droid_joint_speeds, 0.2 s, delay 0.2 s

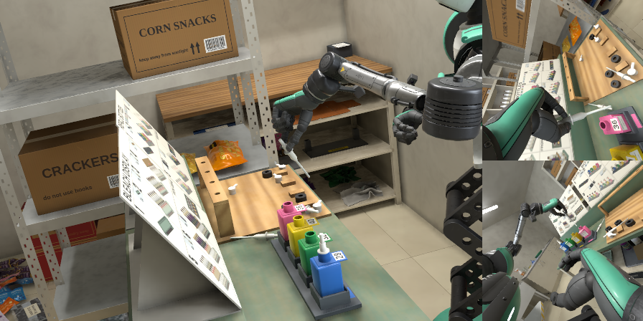R joints -27 12 -2 139 95 -79 14, 197 -6 183, -59 80 -1, 80 59 -1, 51, tips 15 14 124, 24 80 126, 6 80 125, -10 40 66, -21 39 60. L joints 127 84 -110 132 63 -62 8, 479 286 264, 34 39 -85, -79 61 -4, 2, tips 15 -33 124, 16 -55 125, 7 -45 63, -10 -43 56, -22 -41 51. Torso joints 257. Base. Camera 68 1492 707, 38 -86 -34, -92 -34 -17

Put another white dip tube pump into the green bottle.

[0.00, 0.00, 0.00, 0.01, 0.00, 0.00, 0.00, 0.47, 0.000, 0.000, 0.000, 0.000, 0.000, 0.000, 0.000, 0.000, 0.000, 0.000, 0.000, 0.000, 0.000, 0.000, 0.000, -0.38, 1.15, 0.39, -0.03, 1.14, 0.63, -2.49, 1.00, 0.000, 0.000, 0.000, 0.000, 0.000, 0.000, 0.000, 0.000, 0.000, 0.000, 0.000, 0.000, 0.000, 0.000, 0.000, -0.002, 0.000, 0.000, 0.00]
